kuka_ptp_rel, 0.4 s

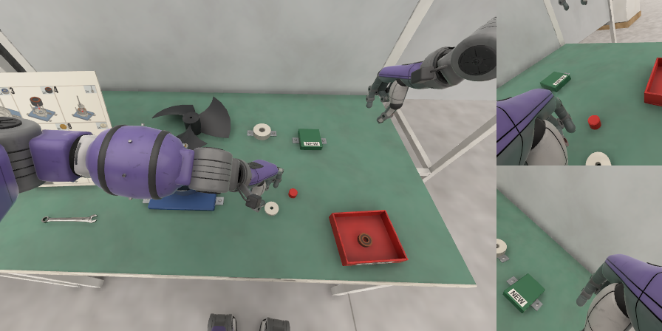R joints 86 64 -71 104 65 -61 29, 530 -268 203, 0 0 -100, 97 23 0, 22, tips 15 21 124, 15 73 126, 7 43 74, -10 40 66. L joints 79 38 -99 121 30 -50 74, 357 -30 59, -14 -23 -96, -85 53 0, 29, tips 16 -17 107, 16 -77 108, 6 -43 74, -10 -40 66. Torso joints 504. Base. Head 4 55. Camera 114 5 538, 57 4 -82, 8 -100 0

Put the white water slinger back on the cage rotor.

L: PTP_REL {A1 -3.11, A2 -0.95, A3 -0.39, A4 -3.43, A5 -2.80, A6 2.35, A7 -0.48}
L: GRIP(28.7)
